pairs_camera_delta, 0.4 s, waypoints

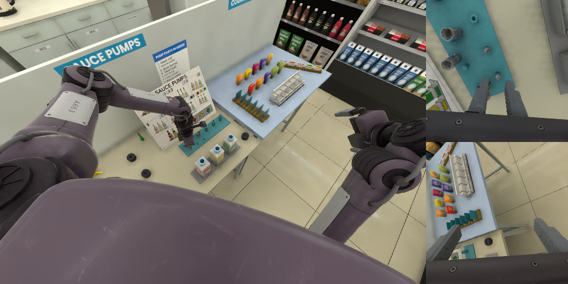R 412 -31 468, 20 -15 97, 44 90 5, 110. L -128 13 845, 0 50 87, 29 83 -48, 23. Base. Camera 1581, 0 -50 -87

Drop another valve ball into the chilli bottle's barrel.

R: position x=+1 y=+0 z=+0 | L: position x=+0 y=+18 z=+29 rotation rx=+0.2 ry=+2.3 rz=+3.6 | base forward=+0 left=+0 turn_left=+0.0
